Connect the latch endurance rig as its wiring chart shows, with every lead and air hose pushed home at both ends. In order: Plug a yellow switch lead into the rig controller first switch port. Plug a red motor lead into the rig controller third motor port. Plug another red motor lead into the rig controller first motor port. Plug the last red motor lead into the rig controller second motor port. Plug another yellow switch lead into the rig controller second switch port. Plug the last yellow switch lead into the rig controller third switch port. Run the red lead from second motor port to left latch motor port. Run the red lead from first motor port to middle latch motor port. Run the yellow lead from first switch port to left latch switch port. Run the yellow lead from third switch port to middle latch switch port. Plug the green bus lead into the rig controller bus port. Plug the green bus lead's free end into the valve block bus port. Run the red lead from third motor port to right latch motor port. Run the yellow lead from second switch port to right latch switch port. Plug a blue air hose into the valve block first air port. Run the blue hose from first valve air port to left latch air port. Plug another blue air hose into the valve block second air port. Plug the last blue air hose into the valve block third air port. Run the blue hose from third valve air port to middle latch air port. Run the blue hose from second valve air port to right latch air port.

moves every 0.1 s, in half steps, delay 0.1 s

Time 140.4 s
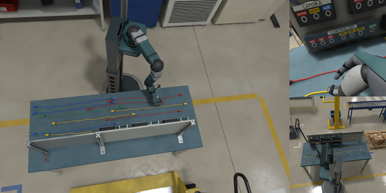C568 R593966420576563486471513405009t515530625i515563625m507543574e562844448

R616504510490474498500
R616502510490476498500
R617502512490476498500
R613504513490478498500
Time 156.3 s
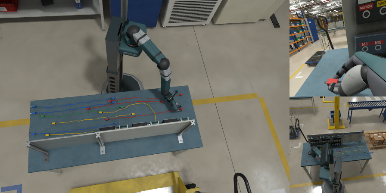C568 R638967407579560494496496400002t516534624i516558626m507545563e576855460

R449484477535530482500t502516495
R447484475535532482500
R449484477535532482500
R449484477533534480500
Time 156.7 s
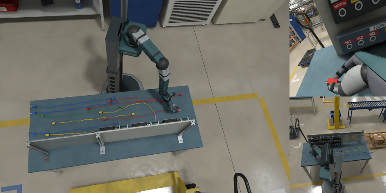C568 R629963403585551491477520405002t516534624i517558625m507545563e573849456

R449484477533534480500t502520492i503482492
R449484477533536480500t502518493i502483493
R449482477533536480500
R449482477531536480500t503521492i502479491
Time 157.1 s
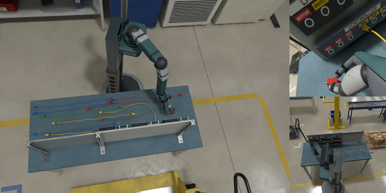C568 R618960398589542480460547421001t516535624i518558625m507545563e569842453

R450484478529536481500t503524490i505477489
R450484478529538481500t503527488i505474487
R451484477529538481500t503531486i506471485
R451488480529540481500t504534484i507468483
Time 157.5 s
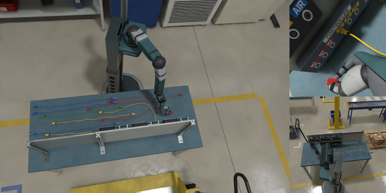C568 R608956393587535464450568447001t517535624i516558625m507545563e564835450

R454490480529540481500
R455494481528540483500
R460502483528540483500
R467514482526540484500
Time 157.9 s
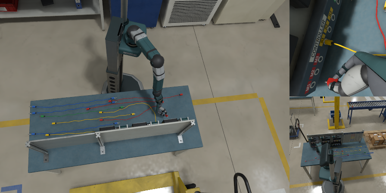C568 R598953388578533447450583478000t517536624i516558625m507545563e560830449

R479530471525536485500
R490544460519530488500
R499538452512520492500
R503524453506510497500
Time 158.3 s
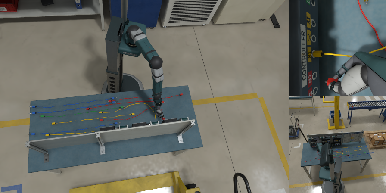C568 R593959382566535433457590505000t517536624i516558625m507545563e558834447

R503510470
Rt502530485i506470484
Rt502527488i505473487
Rt501520492i504480491m500501499
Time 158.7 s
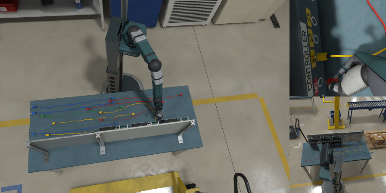C568 R593963375563536431458590509000t517536624i516558625m507545563e557839446

R499500499497498500500t500514495i502485494
R499502487493494501500
R501502480489492502500t502515495i499484494
R502500479491494502500t501516494
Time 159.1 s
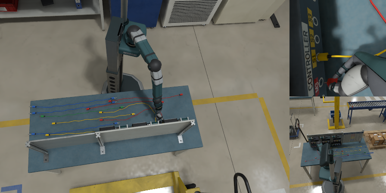C568 R593963374564535431458590506002t516535624i516558625m507545562e557840446

R502500482
hold
R502498493t502519493i504480492m500500501
Rt503522491i504476490
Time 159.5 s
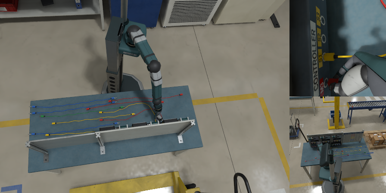C568 R593963371566533432457590502001t515536624i516559625m507545562e556842445

Rt503526489i504473487
Rt504528487i503470485
Rt505531486i503468483
Rt506533484i506466481
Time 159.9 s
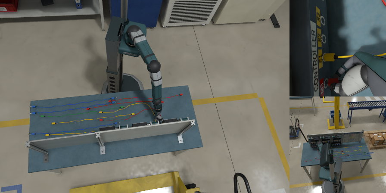C568 R593963371565533432457590502000t513537623i517559626m507545563e556842445

hold
R506496495507506499500i507465481
R507492490520514498500
R509490483523518498500
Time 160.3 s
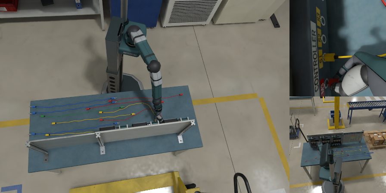C568 R593963371564534432457590505000t512537624i516558625m507545563e556842445

R509492478518516499500
R509494478510510499500
hold
hold
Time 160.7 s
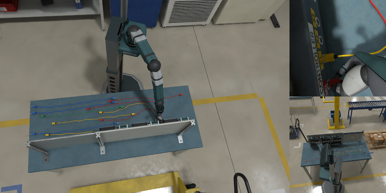C568 R593962370558544431459589521000t508538623i516559625m507545563e556841445

R509498486
R510498488499500499500
R511498485
R511496482
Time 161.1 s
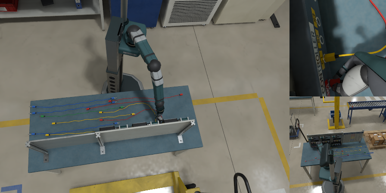C568 R594962369557544430459589522000t508538623i516559626m507545563e556841445

R508496482
hold
hold
R503498492
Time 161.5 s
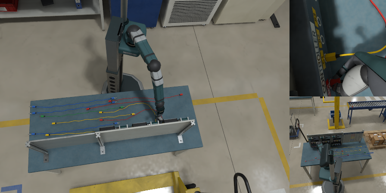C568 R594962368557544431459588522000t508539622i516559626m507545563e556842445

R499500499t509524490i505472487
R499500499500500500500t503509498i502490497
Rt500499500i500501500
Rt500498500i499503500
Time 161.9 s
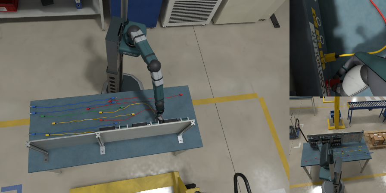C568 R594962369557544430459589522000t508538623i516559626m507545563e556841445

Rt500496499i499505499
Rt504491500i499506499m500498503
Rt507491501m500499504
R500500503t506495501i500502500m500500506
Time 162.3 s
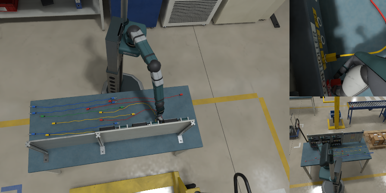C568 R594962368557544430459589522007t508533623i516564625m507545563e556841445

Rt505497502m500500504
Rt505498502m500498505
Rm499498504
Rt506498501
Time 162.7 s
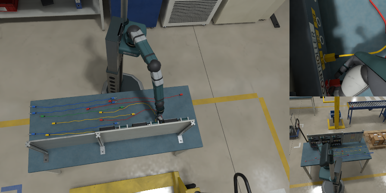C568 R593962369557544431459589522011t512529624i516567625m507544570e556841445

Rm500500502
R499498499t506497501m500501502
R485488516t506497501
R472474537499498501500t504499500i499500500
R467460550493488504500t499506498i500497499
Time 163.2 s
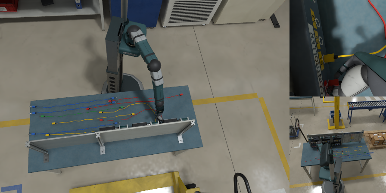C568 R592961370557544430459589522012t517527625i516567625m506543574e556839445

R470454550485476511500t498512497i501492498m500500497
R480468546481466515500t498503499i501498500m500501500
R488488543477460516500t500508498i501492498m500500499
R492504545475458517500t501515495i502486495m500500497
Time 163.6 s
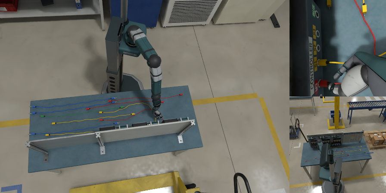C568 R587953381565542436451587507003t516535623i516562624m506543572e554826447

R494510549475458520500t499498501i499501501m500500501
R494512552475458520500t498489503i498509503
R494514552474460522500t499488503m500500502
R494518552474460522500m500500502
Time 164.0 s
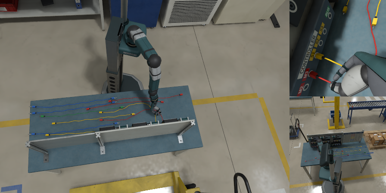C568 R585955391577542451442577475001t516536623i516560624m506543573e554826447

R494518552474462522500m500500501
R493518555474462522500
R495518554472462523500
R495518554472464523500
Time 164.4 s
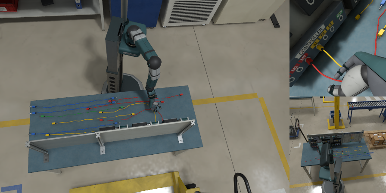C568 R584958403581547465442560444009t515530624i515564625m506543574e555831446

R496516552472464523500
R496516555472464526500
R498516554472464526500
R498516554471466524500
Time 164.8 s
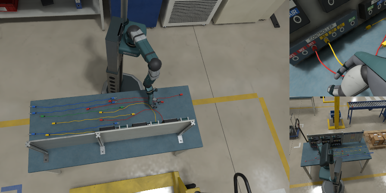C568 R583962415580556477451535420009t515530624i515564625m506543574e557837446

R498518554471466524500
R498516551471468524500
R499514547475472523500
R500508530484482515500
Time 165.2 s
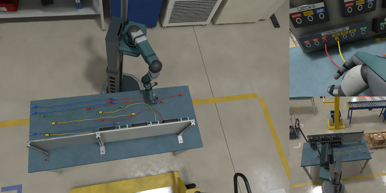C568 R582966426573566482469509405009t515530624i515564625m506543574e559845447

hold
R501500501
hold
R506502500
